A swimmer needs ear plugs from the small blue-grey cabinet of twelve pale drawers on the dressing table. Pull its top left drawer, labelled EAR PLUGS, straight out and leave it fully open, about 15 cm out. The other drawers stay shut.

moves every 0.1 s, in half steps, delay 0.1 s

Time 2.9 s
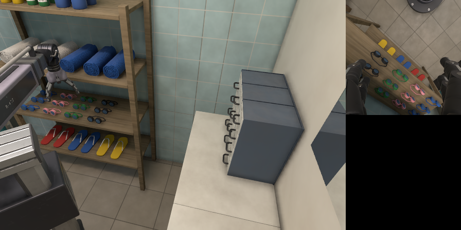C539 R354669499500600500415500447126t518426647i518574647m482574647r482426647e355608474

hold
R500494500
R500480500e500480500
R500464500e500466500
R500456500e500458500
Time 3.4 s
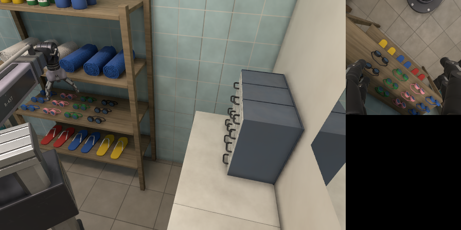C539 R354666499500600500415500447126t518426647i518574647m482574647r482426647e355606474

R500456500e500456500
R500468500e500468500
hold
hold
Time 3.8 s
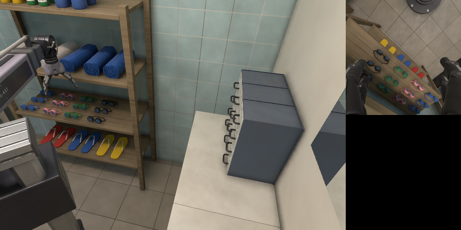C539 R354658499500600500415500447126t518426647i518574647m482574647r482426647e355597474

R502502499
R520500492500502498500t500506500i500494500m500494500r500506500
R543500485501502496500t500512500i500489500m500489500r500511500
R567500477501504494500t500511500i500489500m500489500r500511500
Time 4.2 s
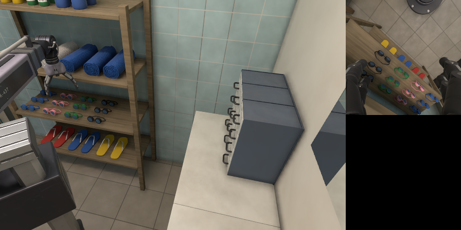C539 R357659498501600500415501448124t518430647i518570647m482570647r482430647e356597474

R583500470501506494500t500509499i500490499m500490499r500510499
R595498465500506492500t500506500i500489500m500489500r500511500
R600498462500506490500t500505500i500489500m500489500r500511500
R602498461501508488500t500505500i500488500m500488500r500512500
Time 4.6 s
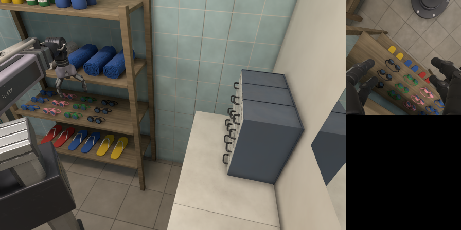C539 R375658492506600501413505451097t518442647i518555647m482555647r482445647e368597468

R600498460503508488500t500507500i500489500m500489500r500511500
R600498462503508488500t500508500i500489500m500489500r500511500
R600498462501508488500t500508500i500488500m500488500r500512500
R601496462501510486500t500509500i500488500m500488500r500512500
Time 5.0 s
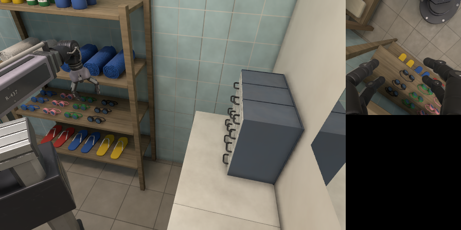C539 R398658484513599502411513457075t518451647i518542647m482542647r482458647e382597459

R601496464501510486500t500509500i500488500m500488500r500512500
R601494464501510486500t500509500i500488500m500488500r500512500
R601494466501508486500t500511500i500488500m500488500r500512500
R600492468501510486500t500512500i500489500m500489500r500511500
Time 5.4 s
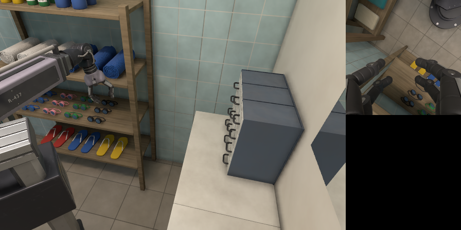C539 R420657476523597502410522463049t518462647i518527647m482527647r482473647e395597452

R602492471501510486500t500512500i500494500m500494500r500506500
R603490475503510486500t500512500i500496500m500496500r500504500
R604490478502510484500t500503499i500493498m500493498r500506498
R606490480502512484500t500510496i500483493m500483493r500517493
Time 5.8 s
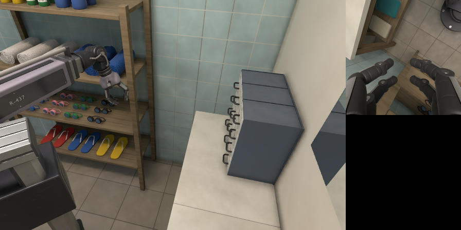C539 R443655470532595502410531470026t518477647i518519647m482519647r482481647e409597448

R606488486502512484500t500504500i500501500m500501500r500499500
R605486492502512484500t500507498i500495498m500495498r500506498
R608484495502512484500t500499502i500509503m500509503r500491503
R607484501502512484500i500506502m500506502r500494502
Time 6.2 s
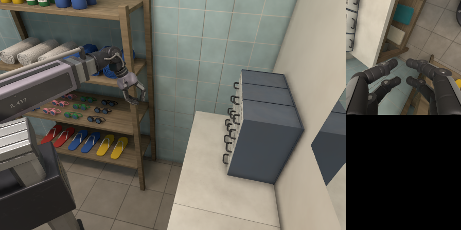C539 R466653467543590500412542479012t518484645i518512644m482512644r482488644e423597447

R603484506502512482500
R606484511502512482500
R605482515502512482500
R602480520504512484500
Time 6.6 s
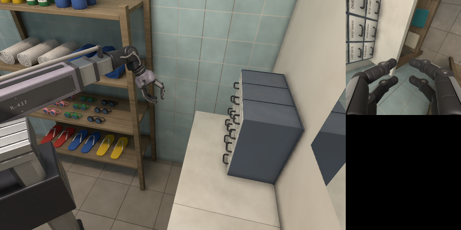C539 R489649469553585497416552488021t518481647i518518646m482518646r482482646e439597451

R603480525504512484500
R602480528502512484500
R599480532502512482500
R599480534502512482500
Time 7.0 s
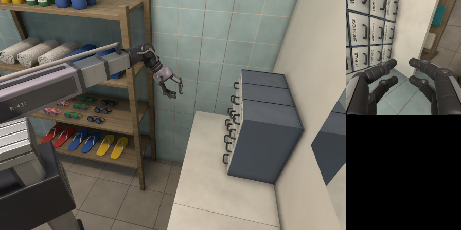C539 R512645475562578493421562496021t518481647i518518646m482518646r482482646e455597459

R599480534502512484500
R598480538502510484500
R600478538502512484500
R598476538504512484500
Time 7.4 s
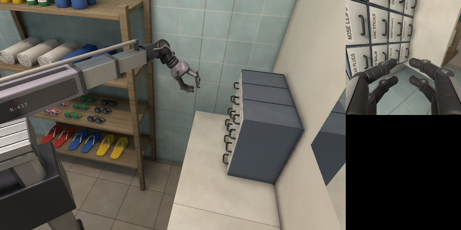C539 R534641482570571489429571504021t518481647i518518646m482518646r482482646e471597470

R596478539504510484500
R586480535501510486500
R574482528501508488500
R557486520502506490500
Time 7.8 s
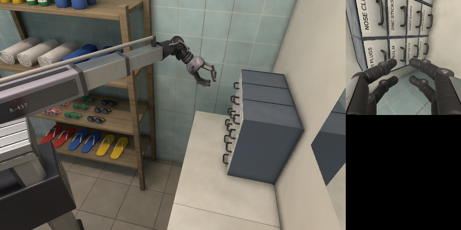C539 R554636490576563484438578511021t518481647i518518646m482518646r482482646e488597482

R540488514502504492500
R521494507
hold
R500498500
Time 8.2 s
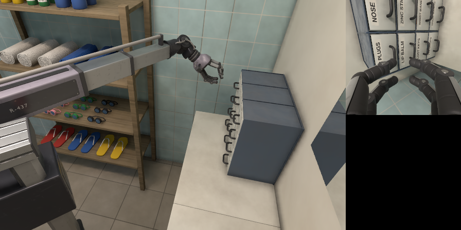C539 R561634493578560483441580513021t518481647i518518646m482518646r482482646e495597486

hold
R502500500
R517502496
R535502492500502502500
R548504489501502502500
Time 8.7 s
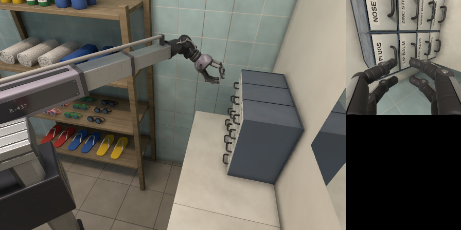C539 R564634492578560483441580513021t518481647i518518646m482518646r482482646e496597486

R554508488501500504500
R557514485502500509500
R557518485503502513500
R544522490503502513500
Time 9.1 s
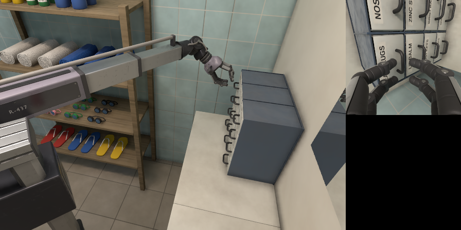C539 R575637489575564483437577514021t518481647i518518646m482518646r482482646e508597484

R529522492503500513500
R515520497503500513500
R509514498504500511500
R507510497502500509500
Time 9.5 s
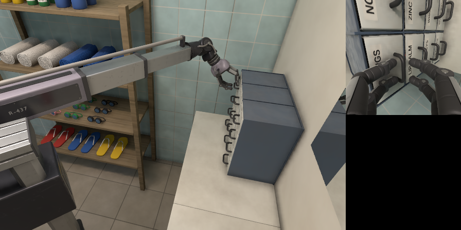C539 R581641488568571484431570516021t518481647i518518646m482518646r482482646e519597483

R502506499
hold
R502502500
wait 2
Rt500505500i500495500m500495500r500504500
hold
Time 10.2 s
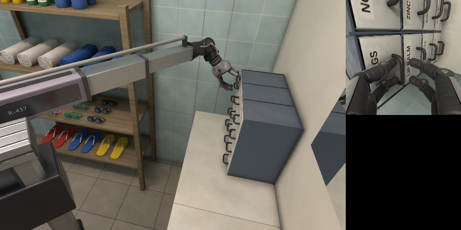C539 R582642488566573484428568517021t518481647i518518646m482518646r482483646e521597482

Rt500505500i500495500m500495500r500504500
Rt500505500i500495500m500495500r500505500
Rt500506500i500495500m500495500
Rt500501500i500495500m500495500r500505500
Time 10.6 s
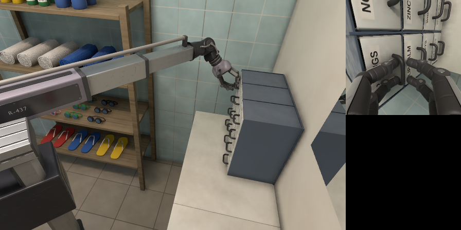C539 R582642488566573484429568517010t518486647i518513647m482513647r482486647e521597482

Rt500500499i500495500m500495500r500506500
Ri500495500m500499500r500507499
Ri500500499r500508499
Rt500506498i500493497m500493497r500509496
Rt500515493i500479489m500478489r500523488
Rt500524488i500467480m500467480r500534479
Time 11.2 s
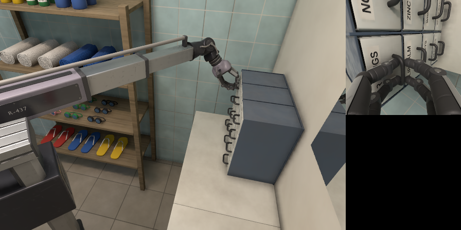C539 R582642488566573484429568517006t518487647i518509647m482509647r482489648e521597482

R493502503t501525486i500465476m500464476r500537476
R485500505r500535477
R471498508t501518490i500465475m500466476r500528482
R456496512t501515491m500467477r500525483
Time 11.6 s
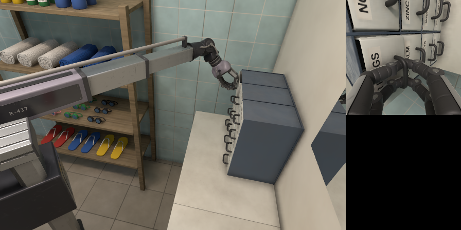C539 R581643488566573484429568517000t517496643i518505646m482505646r482498644e520597482

R443496515
R432496519
R421496520t501516490i500468478r500527481
R419498522500500502500
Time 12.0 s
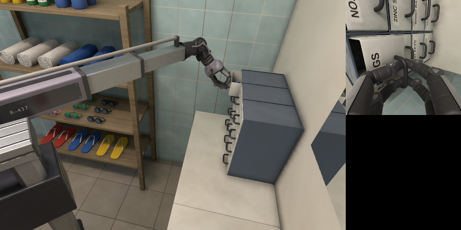C539 R571643490566573485429568517000t517496643i518505646m482507646r482498644e510597484

R419498522
R425498521
R436498518
R447498516
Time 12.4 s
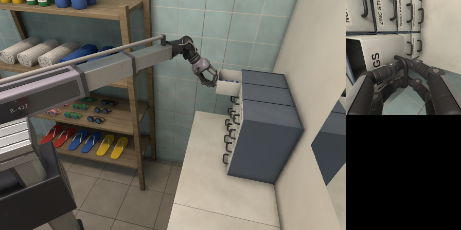C539 R555643494566573485429568517000t517497643i518505646m482507646r482498644e496597486

R460498511
R471498510
R480498508
R484498506
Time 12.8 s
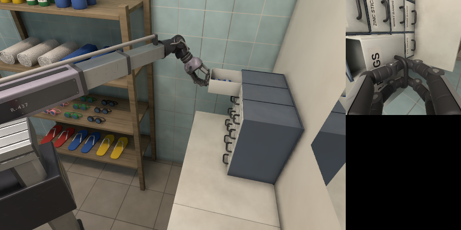C539 R547643496566573485429568517000t517497643i518505646m482507646r482498644e488597487

R486498507
R486498505
hold
hold
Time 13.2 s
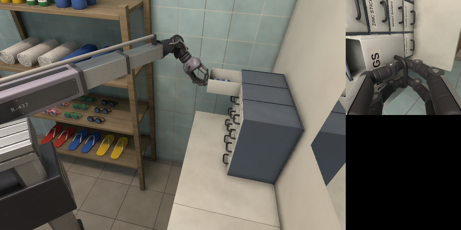C539 R546643496566573485429568517000t517496643i518505646m482507646r482497644e487597488

R486496507t501508495i500482490m500481490r500515491
Rt500501500i500499500m500499500r500501500
R484494506498500500500t500499500i500501500m500501500r500499500
R482494506499500496500t500499499i500500499m500501499r500499499
R482492508499500494500t501499499i500500498m500501499r500499499
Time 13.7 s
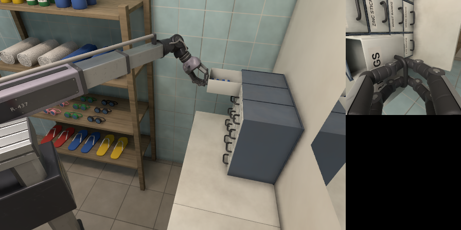C539 R545642496566573484429568517000t516494644i518508648m482509648r482496645e487597488

R482488508497500493500t501500499i500499498m500500499r500500499
R481484504496500489500t501492500i500508498m500508498r500492499
R482480498497500487500t501481501i500516498m500515498r500483499
R479478487497500487500t501478502i500520500m500519499r500478501
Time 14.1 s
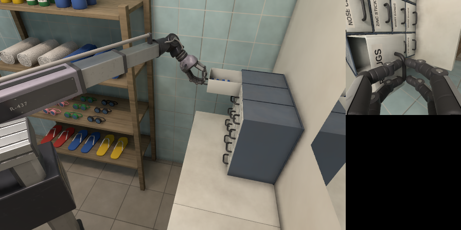C539 R542640497570569483433572516006t517490644i518511646m482513647r482491645e482597489

R472476479497500485500t501480502i500519501m500518501r500479502
R466478469497500487500t500482501i500518501m500517501r500481501
R464480461496500489500t500482500i500518500m500517500r500482500
R466486455498500491500t500482500i500518500m500518500r500482500
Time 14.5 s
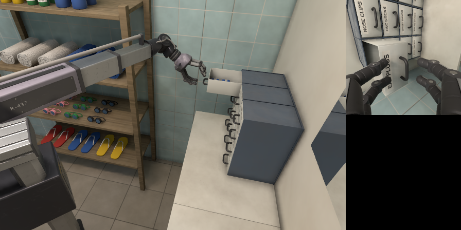C539 R536635493577561482441579514056t519463647i518535647m482535647r482466647e472597485

R467490455499500494500t500482500i500518500m500519500r500481500
R472492461499500496500t500485500i500518500m500519500r500481500
R480494471499500498500t500482500i500518500m500518500r500482500
R486498480t500487500i500517499m500516499r500483499
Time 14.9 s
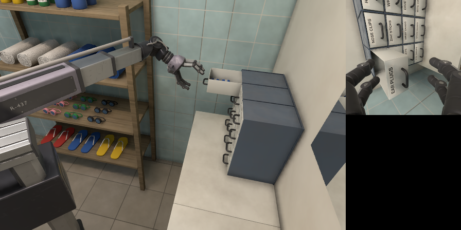C539 R530632483580557481445582513101t518440647i518557647m482558647r482443647e464597476

R493498488t500492500r500489500
Rt500497500r500495500
Ri500501500
hold
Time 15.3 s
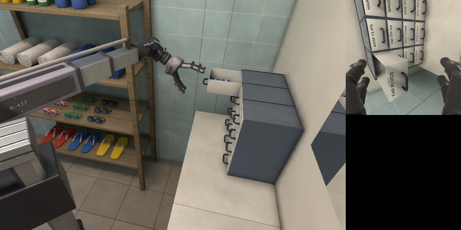C539 R528631480581556481445583513126t518426647i518574646m482573646r482425646e462597473

hold
R498500500
hold
R500500500
hold
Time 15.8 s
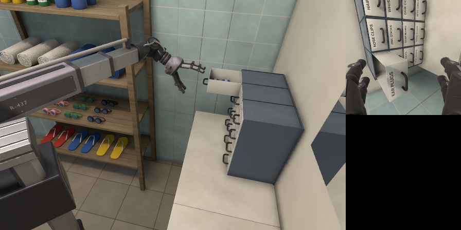C539 R527632480580556481445583513126t518426647i518574646m482574646r482426647e461597473

hold
hold
hold
hold
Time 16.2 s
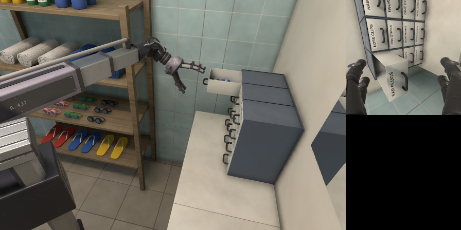C539 R528632480580556481445583513126t518426647i518574646m482574646r482426647e462597473

hold
hold
hold
hold
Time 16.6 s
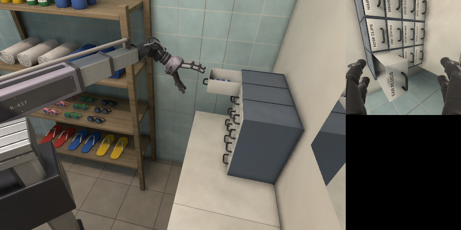C539 R528632480580556481445583513126t518426647i518574646m482574646r482426647e462597473

done
